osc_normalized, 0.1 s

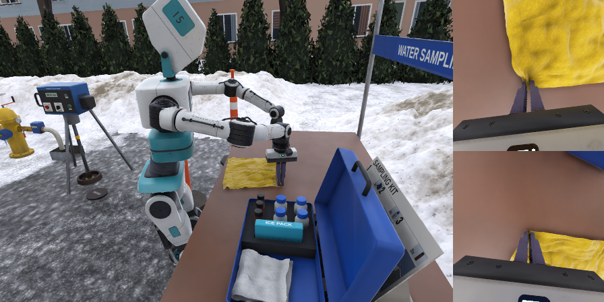R 523 -174 14, 1 1 -100, -100 7 -1, 5. L 570 81 14, 1 0 -100, -99 14 -1, 9. Base. Camera 219 -1204 667, 6 91 -42, 100 -8 -5

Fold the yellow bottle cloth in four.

[0.000, 0.000, 0.000, 0.000, 0.000, 0.000, 0.96, 0.000, 0.000, 0.000, 0.000, 0.000, 0.000, 0.90, 0.000, 0.000, 0.000]
